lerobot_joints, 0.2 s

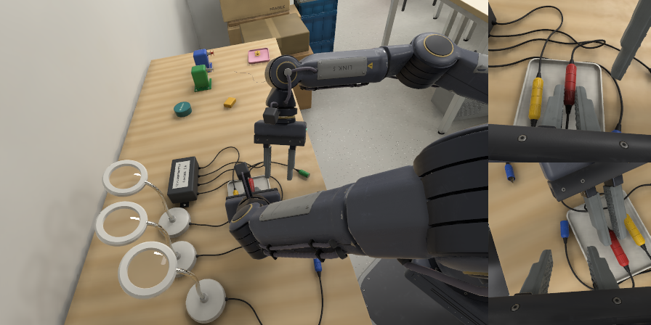R joints -33 84 57 29 142 -85 110, 438 317 76, -33 43 -84, 79 61 0, 40. L joints 61 18 21 109 50 39 62, 463 383 37, 66 -42 -62, -54 -84 0, 12. Torso joints 379. Camera 128 578 576, 59 -33 -74, -62 -77 -15
{"right_j1.pos": -32.9, "right_j2.pos": 84.0, "right_j3.pos": 57.0, "right_j4.pos": 28.8, "right_j5.pos": 142.2, "right_j6.pos": -85.3, "right_j7.pos": 110.3, "right_grip.pos": 37, "left_j1.pos": 61.2, "left_j2.pos": 17.9, "left_j3.pos": 21.4, "left_j4.pos": 109.4, "left_j5.pos": 49.7, "left_j6.pos": 39.1, "left_j7.pos": 61.7, "left_grip.pos": 11, "t1.pos": 378.7}

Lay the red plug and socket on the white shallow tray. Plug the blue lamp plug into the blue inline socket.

{"right_j1.pos": -32.9, "right_j2.pos": 84.0, "right_j3.pos": 57.0, "right_j4.pos": 28.8, "right_j5.pos": 142.2, "right_j6.pos": -85.4, "right_j7.pos": 110.3, "right_grip.pos": 37, "left_j1.pos": 61.6, "left_j2.pos": 19.5, "left_j3.pos": 21.6, "left_j4.pos": 109.7, "left_j5.pos": 50.5, "left_j6.pos": 38.0, "left_j7.pos": 59.6, "left_grip.pos": 0, "t1.pos": 378.7}
